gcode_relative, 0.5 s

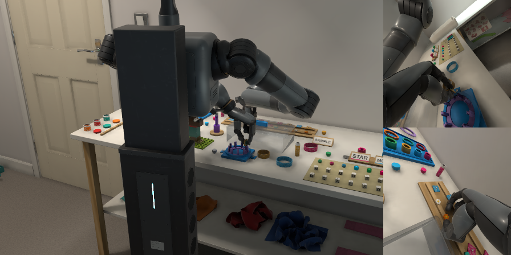R 585 -162 15, 0 1 -100, 93 37 1, 10, tips 17 28 108, 26 65 109, 6 44 75, -13 40 66. L 265 -213 71, 0 -12 -99, -3 99 -12, 0, tips 17 -34 124, 24 -54 125, 6 -45 64, -14 -43 56. Base. Camera -1179 -463 725, 88 29 -38, 30 -95 -3

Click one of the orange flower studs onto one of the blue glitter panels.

T1 G91 G1 X0.0 Y0.0 Z0.0 A0.0 B0.0 C0.0 S2.9
T1 M100 (thumb) -0.5 5.0 0.0
T1 M100 (index) -0.7 -5.0 -0.4
T2 G91 G1 X0.0 Y-0.5 Z-4.9 A1.6 B-2.1 C-0.9 S0.0
